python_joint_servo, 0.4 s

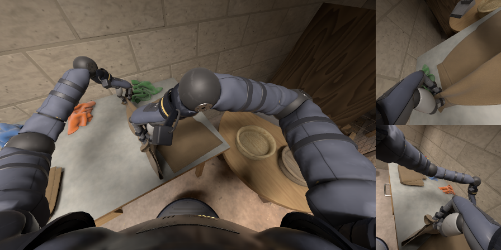R joints 79 16 -67 127 71 -72 42, 310 117 1052, -10 18 -98, 34 93 14, 0, tips 13 37 125, 21 51 126, 3 52 126, -13 47 121, -28 49 109. L joints 57 44 -39 76 72 -80 -27, 629 317 918, -6 11 -99, -72 69 12, 1, tips 15 -34 125, 21 -50 125, 6 -51 125, -13 -47 122, -28 -88 110. Torso joints 660. Base. Head 0 53. Camera 125 0 1364, 61 0 -80, 0 -100 0
right.servo_j([1.387, 0.271, -1.174, 2.223, 1.242, -1.258, 0.739])
right.gripper.move(0.000)
right.move_thumb(0.013, 0.037, 0.125)
right.move_index(0.021, 0.051, 0.126)
right.move_middle(0.003, 0.052, 0.126)
right.move_ring(-0.013, 0.047, 0.121)
right.move_little(-0.028, 0.049, 0.109)
left.servo_j([0.999, 0.768, -0.687, 1.321, 1.251, -1.396, -0.477])
left.gripper.move(0.001)
left.move_thumb(0.015, -0.034, 0.125)
left.move_index(0.021, -0.050, 0.125)
left.move_middle(0.006, -0.051, 0.125)
left.move_ring(-0.013, -0.047, 0.122)
left.move_little(-0.028, -0.088, 0.110)
torso.move(0.660)
base.move(0.000, 0.000, 0.000)
head.move(0.000, 0.919)

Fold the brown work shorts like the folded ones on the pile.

right.servo_j([1.287, 0.507, -1.095, 2.294, 1.299, -1.199, 0.692])
right.move_thumb(0.019, 0.073, 0.107)
right.move_index(0.019, 0.030, 0.116)
right.move_middle(0.005, 0.041, 0.120)
right.move_ring(-0.013, 0.048, 0.121)
right.move_little(-0.028, 0.050, 0.109)
left.servo_j([1.072, 0.681, -0.758, 1.256, 1.165, -1.445, -0.444])
left.gripper.move(0.000)
left.move_thumb(0.019, -0.069, 0.108)
left.move_index(0.019, -0.029, 0.115)
left.move_middle(0.005, -0.043, 0.121)
left.move_ring(-0.013, -0.048, 0.122)
left.move_little(-0.028, -0.089, 0.110)
head.move(-0.001, 0.919)
